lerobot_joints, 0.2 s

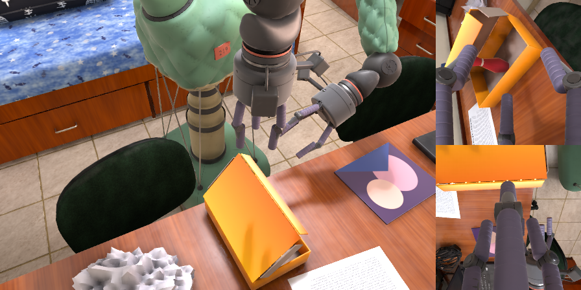R joints 10 39 -3 76 156 -66 -107, 617 -347 273, 0 -3 -100, -96 -28 1, 46. L joints -10 72 5 65 55 59 20, 581 -203 129, -21 -88 -42, -79 41 -45, 70. Torso joints 251. Camera 872 -630 682, -52 41 -75, 65 76 -3
{"right_j1.pos": 9.7, "right_j2.pos": 38.6, "right_j3.pos": -3.2, "right_j4.pos": 76.3, "right_j5.pos": 156.2, "right_j6.pos": -66.3, "right_j7.pos": -106.8, "right_grip.pos": 45, "left_j1.pos": -10.3, "left_j2.pos": 72.5, "left_j3.pos": 5.5, "left_j4.pos": 64.9, "left_j5.pos": 55.4, "left_j6.pos": 59.4, "left_j7.pos": 20.2, "left_grip.pos": 69, "t1.pos": 250.7}

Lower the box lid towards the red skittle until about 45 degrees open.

{"right_j1.pos": 9.5, "right_j2.pos": 38.1, "right_j3.pos": -3.2, "right_j4.pos": 76.7, "right_j5.pos": 156.3, "right_j6.pos": -66.6, "right_j7.pos": -106.8, "right_grip.pos": 68, "left_j1.pos": -10.2, "left_j2.pos": 72.0, "left_j3.pos": 5.5, "left_j4.pos": 65.4, "left_j5.pos": 55.1, "left_j6.pos": 59.7, "left_j7.pos": 20.3, "left_grip.pos": 69, "t1.pos": 250.7}
